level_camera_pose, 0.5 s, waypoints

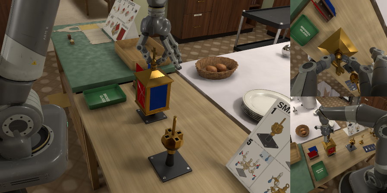R 45 412 874, 0 100 -1, 96 -1 -28, 17, tips 0 -22 175, 30 98 175, 0 18 177, -30 104 173. Camera 1456, 1 56 83, 100 -2 0
R511603468500600499596499472017t500500500i500500500m500500500r500500500

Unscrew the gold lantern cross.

R511603469500600500575500566002t500528487i500496501m500459477r500505497
